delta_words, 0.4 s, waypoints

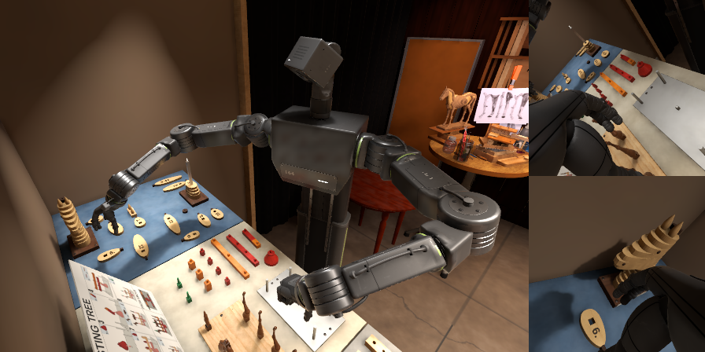R -563 633 727, -4 98 -19, -96 2 30, 65, tips 12 0 104, 20 78 105, 6 78 106, -8 34 56, -18 33 50. L 68 587 398, 1 100 0, 50 0 -87, 55, tips 13 -5 104, 20 -73 105, 5 -73 105, -8 -34 55, -18 -33 50. Base. Camera 789, -1 51 86, 100 2 0

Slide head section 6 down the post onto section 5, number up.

R left 48 down 117 away 17 tipnear 1 cw 15 tipleft 2 open 1t500500500m500500500r500500500l500500500 L right 0 tipaway 0 open 1t500500500i500501500m500501500r500500500l500500500 B500500500
